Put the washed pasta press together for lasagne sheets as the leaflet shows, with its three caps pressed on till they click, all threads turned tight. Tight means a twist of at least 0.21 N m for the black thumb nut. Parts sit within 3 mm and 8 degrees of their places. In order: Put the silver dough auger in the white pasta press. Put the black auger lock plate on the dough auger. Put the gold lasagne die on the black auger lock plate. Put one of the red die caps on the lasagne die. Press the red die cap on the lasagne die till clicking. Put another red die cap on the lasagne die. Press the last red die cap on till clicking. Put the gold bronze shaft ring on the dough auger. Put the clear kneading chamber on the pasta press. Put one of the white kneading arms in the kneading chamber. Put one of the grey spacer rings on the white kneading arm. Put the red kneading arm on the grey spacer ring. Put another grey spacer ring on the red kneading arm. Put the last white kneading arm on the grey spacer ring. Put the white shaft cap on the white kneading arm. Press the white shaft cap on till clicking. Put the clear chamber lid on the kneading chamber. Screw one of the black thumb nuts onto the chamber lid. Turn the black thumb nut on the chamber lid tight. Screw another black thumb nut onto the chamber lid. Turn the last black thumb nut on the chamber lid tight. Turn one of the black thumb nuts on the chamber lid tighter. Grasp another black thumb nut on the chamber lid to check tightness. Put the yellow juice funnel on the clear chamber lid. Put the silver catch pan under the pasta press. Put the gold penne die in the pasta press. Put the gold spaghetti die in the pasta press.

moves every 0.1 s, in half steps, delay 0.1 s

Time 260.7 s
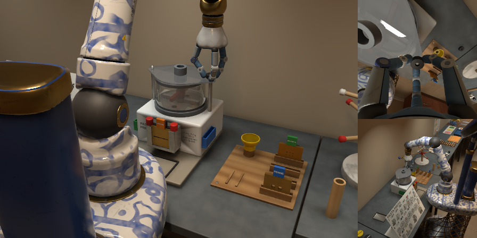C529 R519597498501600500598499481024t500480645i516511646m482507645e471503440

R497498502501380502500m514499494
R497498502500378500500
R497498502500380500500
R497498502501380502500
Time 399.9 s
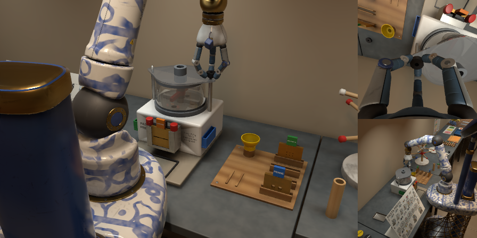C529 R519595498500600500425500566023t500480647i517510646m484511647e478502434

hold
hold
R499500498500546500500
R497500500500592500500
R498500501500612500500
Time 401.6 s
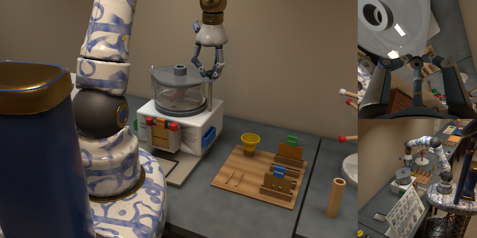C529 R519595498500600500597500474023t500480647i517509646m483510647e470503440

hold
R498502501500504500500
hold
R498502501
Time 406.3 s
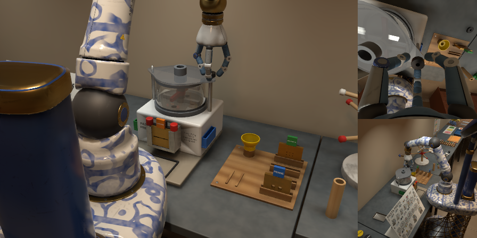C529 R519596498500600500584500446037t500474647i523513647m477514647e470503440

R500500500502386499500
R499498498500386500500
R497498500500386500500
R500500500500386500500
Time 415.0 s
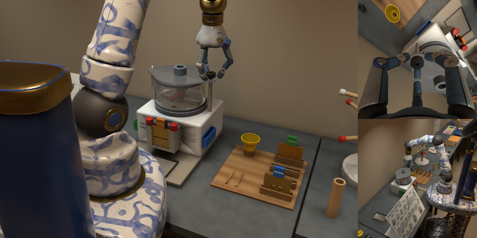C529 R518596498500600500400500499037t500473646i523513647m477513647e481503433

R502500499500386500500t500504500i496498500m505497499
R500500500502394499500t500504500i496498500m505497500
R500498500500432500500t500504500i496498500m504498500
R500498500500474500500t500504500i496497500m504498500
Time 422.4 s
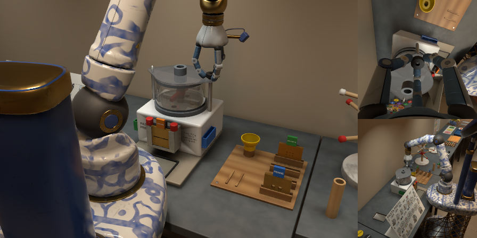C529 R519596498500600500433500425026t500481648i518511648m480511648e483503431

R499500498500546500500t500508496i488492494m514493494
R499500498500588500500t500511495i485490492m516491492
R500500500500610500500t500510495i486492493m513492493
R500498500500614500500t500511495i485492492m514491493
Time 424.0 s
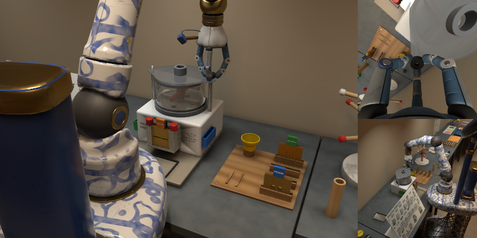C529 R519596498500600500539500592023t500481647i517510646m482509647e474502437

R498498501500616500500
R498500501500614500500
R500500503500616500500
R500498503500614500500
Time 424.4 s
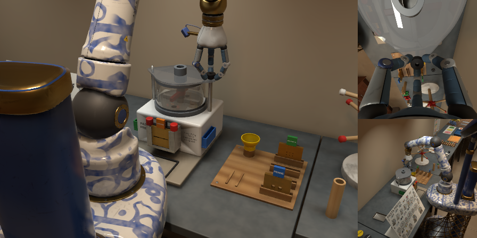C529 R519597498500600500597500523023t500481647i517510646m482510647e471503439

R500498503500614500500
R501500502500614500500
R501500502500614500500t500511495m514490493e495502506
R501500502498614501500
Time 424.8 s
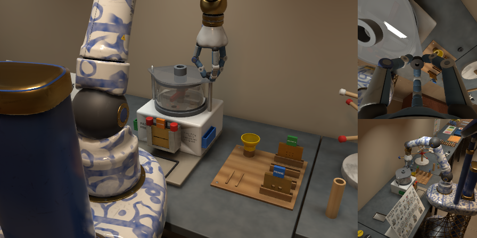C529 R519597498500600500588500453023t500481647i517510646m482510647e469503441

R501500502497614500500
R500500500499614498500
R500500500499616498500
R500500500500608500500
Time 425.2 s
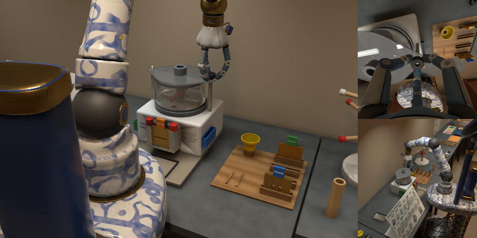C529 R519597498500600500515500401023t500481646i517510646m482510647e467503443

R501500502500568500500
R500500500500526500500
hold
hold
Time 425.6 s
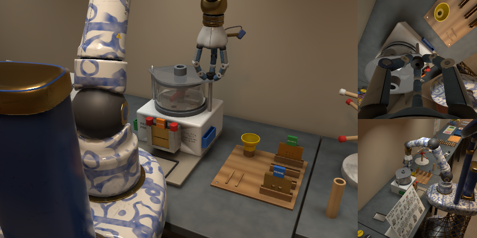C529 R519597498500600500474500403023t500481646i517510646m482510647e466504444

Rt500506498i493495497m507495497
Rt500501500i499500500m501500500
Rt500499500i501500500m499500500
R501500502500492500500t500498500i501501500m499501500
R501500502500454500500t500498499i501501499m498501499
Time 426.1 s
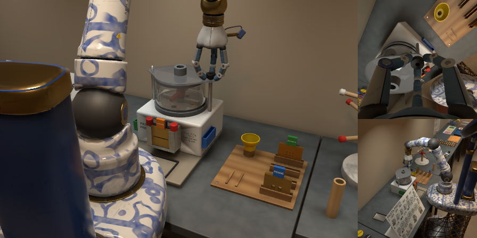C529 R519596498500600500475500403027t500480647i519511647m481511647e466504444

R500500500500412500500t500497500i502501500m498501500
R500500500502390499500t500495500i505502500m496502500
R500498500502386499500i504501500
R498498501500386500500m498501500
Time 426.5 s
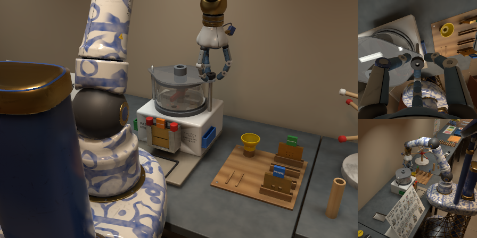C529 R519596498500600500546500411036t500475647i522513647m477513647e468503442

R498500501500386500500
R500500500501388502500
R499500498501388502500
R500500500501386502500
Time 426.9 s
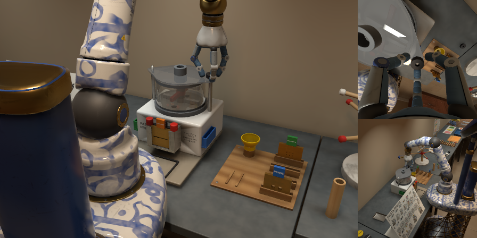C529 R519596498500600500593500463037t500474647i523513647m477513647e470503440

R500500500500384500500
R500498500500384500500
R499498498500386500500
R499498498501386502500
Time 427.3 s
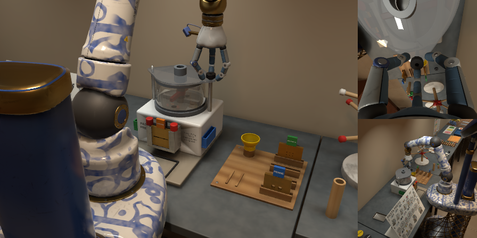C529 R519596498500600500590500544037t500474647i523513647m477513647e472503439

R499500498501386502500
R500500500500386500500
R500500500500386500500
R500500500500386500500
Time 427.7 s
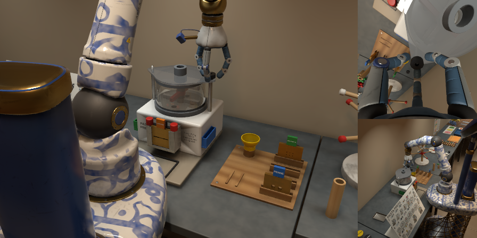C529 R518596498500600500518500598037t500474647i523513647m477513647e475502436

R500500500501386502500
R500500500501386502500
R502498499500386500500
R502498499500386500500
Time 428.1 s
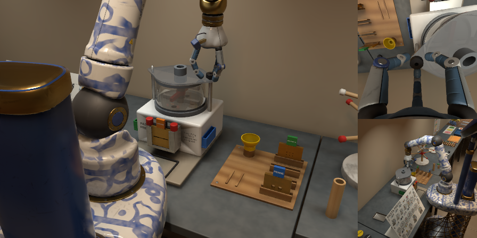C529 R518597498500600500448500585037t500474647i523513647m477513647e477502435

R502500499500386500500
R500500500501386502500
R500500500501386502500
R500500500502386499500
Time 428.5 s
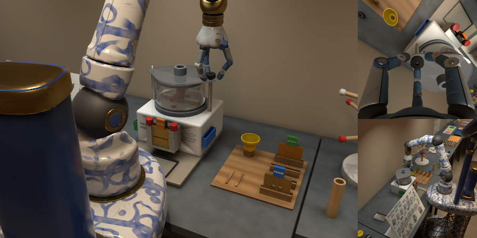C529 R518596498499600500400499509037t500474647i523513647m477513647e480503433

R502500499502386499500t500503500i497499500m503498500
R500500500500386500500t500505500i496498500m505497500
R503500500500394500500t500505500i496498500m505497500e521504489
R501500502501430502500t500505500i496497500m505497500
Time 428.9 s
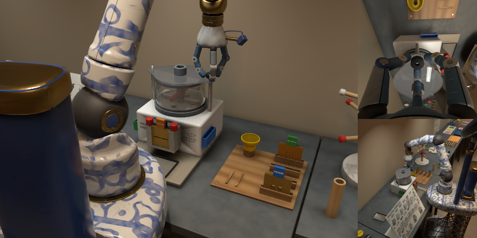C529 R519597498500600500425500434029t500478647i520512647m481511647e483503431

Rt500505500i496497500m505497500
R499498498500496500500t500501500i496497500m501500499
R499500498500508500500t500503498i496498498m506498497
R499500498500548500500t500508496i491495495m511495494
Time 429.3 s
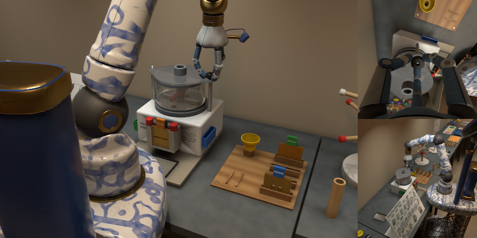C529 R519597498500600500432500427025t500479647i518510647m481510647e484503430

R500500500500592500500t500509496i490495495m512494494
R497498500499614498500t500509496m512493494
R499498498499618498500t500510496i488496494m512491494
R497498500500618500500t500511495i486495493m514491493
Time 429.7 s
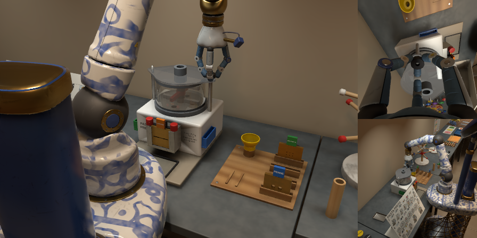C529 R519597498500600500400500492023t500481646i518509646m483510647e481503432

R497498500500618500500m514490493
R498498501498618501500
R498498501498618501500i486496494
R498498501500620500500
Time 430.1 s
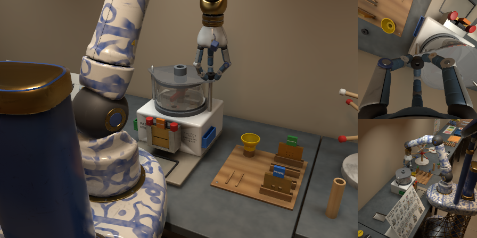C529 R519597498500600500429500570023t500481646i518508646m483509647e478503434

R498498501500618500500
R497498502500618500500
R498498501499618498500
R498498501500620500500
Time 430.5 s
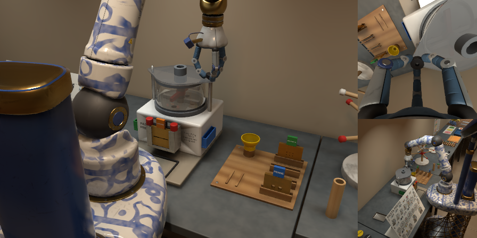C529 R518597498500600500495500600023t500481646i517509646m482509647e476502435

R500500503500620500500
R500500503498618501500
R500498503498618501500
R500500503500618500500
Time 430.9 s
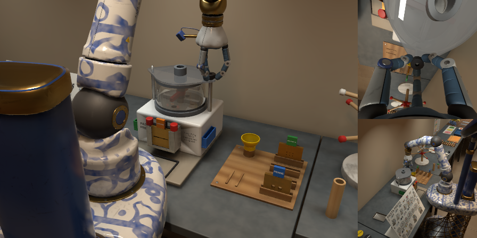C529 R518597498500600500580500561023t500481646i517509646m482509647e473503438

R501500502500618500500
R501498502500618500500
R501500502500620500500
R500500500499618498500
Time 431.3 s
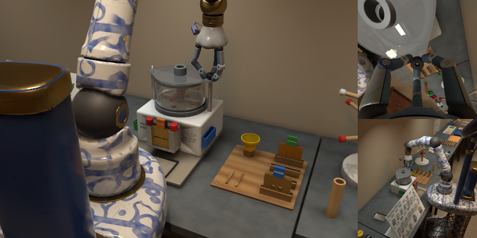C529 R519597498500600500598500479023t500481646i516509646m482509647e471503440

R500500500499618498500
R501500502500618500500
R502500499500618500500
R500500500500618500500i486497494m513487492
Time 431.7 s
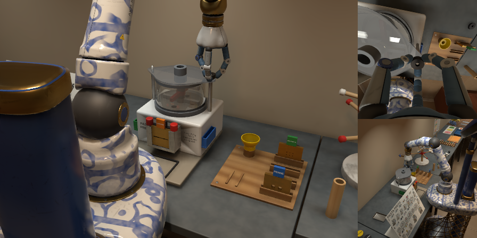C529 R519597498500600500549500413024t500481646i517508646m484514647e468503442

R500500500500612500500m511482492
R498500501500572500500t500512495i487498494m508478492
R498500501500528500500
hold
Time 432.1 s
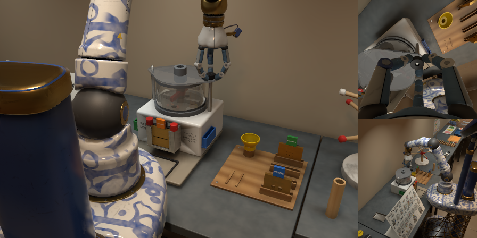C529 R519597498500600500497500400023t500480646i516509646m484514647e466504444

hold
Rt500509496i491498496m510489494
Rt500503499i497499499m503495499
Rt500499500i501500500m499500500
R498500501500492500500t500499500i501500500m499500500
R498500501500454500500t500498500i501501500m498500500
